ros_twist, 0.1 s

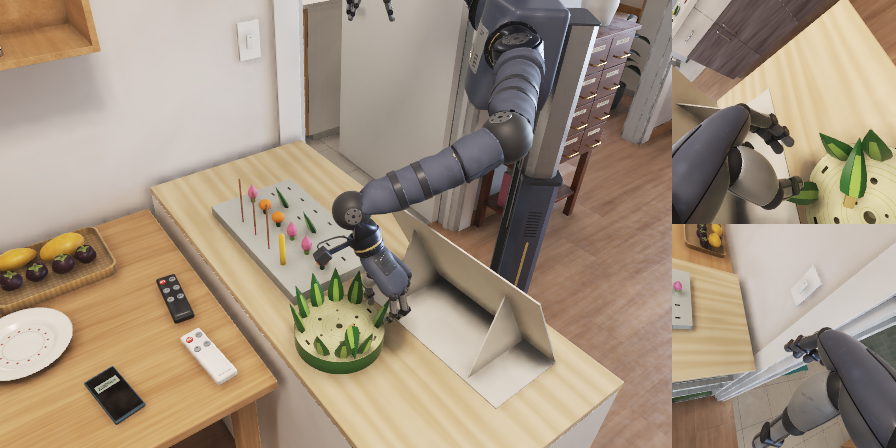R 402 -181 455, 0 0 -100, 100 0 0, 96, tips 15 -12 123, 21 106 124, 4 106 125, -13 107 122, -28 104 102. L 357 672 144, 3 -19 -98, 79 -60 14, 35, tips 15 -22 125, 25 -72 126, 6 -72 126, -9 -40 65, -21 -39 59. Base. Camera 412 1485 959, 4 -80 -60, -100 -6 2

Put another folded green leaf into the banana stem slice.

right_twist: {linear: {x: 0.000, y: 0.000, z: 0.000}, angular: {x: 0.00, y: 0.00, z: 0.00}}
right_gripper: {position: 0.096}
right_thumb: {thumb_x: 0.000, thumb_y: 0.000, thumb_z: 0.000}
right_index: {index_x: 0.000, index_y: 0.000, index_z: 0.000}
right_middle: {middle_x: 0.000, middle_y: 0.000, middle_z: 0.000}
right_ring: {ring_x: 0.000, ring_y: 0.000, ring_z: 0.000}
right_little: {little_x: 0.000, little_y: 0.000, little_z: 0.000}
left_twist: {linear: {x: 0.033, y: 0.022, z: 0.030}, angular: {x: 0.04, y: -0.05, z: -1.01}}
left_gripper: {position: 0.040}
left_thumb: {thumb_x: 0.000, thumb_y: 0.000, thumb_z: 0.000}
left_index: {index_x: 0.000, index_y: 0.000, index_z: 0.000}
left_middle: {middle_x: 0.000, middle_y: 0.000, middle_z: 0.000}
left_ring: {ring_x: 0.000, ring_y: 0.000, ring_z: 0.000}
left_little: {little_x: 0.000, little_y: 0.000, little_z: 0.000}
cmd_vel: {linear: {x: 0.000, y: 0.000}, angular: {z: 0.00}}
